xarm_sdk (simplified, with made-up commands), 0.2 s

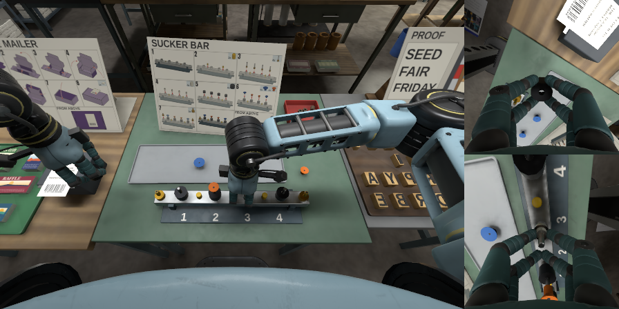R 312 -25 81, 0 -1 -100, -99 13 0, 11, tips 19 -13 130, 19 14 130, -19 6 128, -19 -6 128. L 332 328 164, 0 0 -100, 87 49 0, 8, tips 18 12 130, 19 -12 130, -19 -12 130, -19 11 130. Base. Head 0 57. Camera 122 2 561, 54 0 -84, 0 -100 0
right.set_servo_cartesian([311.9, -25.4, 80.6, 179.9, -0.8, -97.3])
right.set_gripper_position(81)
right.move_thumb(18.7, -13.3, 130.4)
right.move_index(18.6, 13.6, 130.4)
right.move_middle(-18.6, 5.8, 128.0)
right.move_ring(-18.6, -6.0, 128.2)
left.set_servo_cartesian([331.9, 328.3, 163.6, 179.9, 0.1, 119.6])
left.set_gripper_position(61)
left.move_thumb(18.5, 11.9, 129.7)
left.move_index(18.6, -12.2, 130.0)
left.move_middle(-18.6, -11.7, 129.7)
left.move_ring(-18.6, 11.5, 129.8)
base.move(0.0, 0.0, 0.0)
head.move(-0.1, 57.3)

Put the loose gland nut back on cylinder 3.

right.set_servo_cartesian([312.0, -25.5, 81.7, 179.9, -0.8, -97.3])
right.set_gripper_position(0)
right.move_thumb(18.7, -12.3, 129.9)
right.move_index(18.6, 11.6, 129.4)
right.move_middle(-18.6, 4.8, 127.5)
right.move_ring(-18.6, -5.1, 127.7)
left.set_servo_cartesian([332.0, 328.1, 163.7, 179.9, 0.1, 119.6])
left.set_gripper_position(0)
left.move_thumb(17.5, 7.1, 127.8)
left.move_index(22.6, -4.3, 127.0)
left.move_middle(-14.6, -3.7, 126.7)
left.move_ring(-14.6, 3.4, 126.7)
base.move(0.0, 0.1, 0.0)
head.move(-0.2, 57.3)
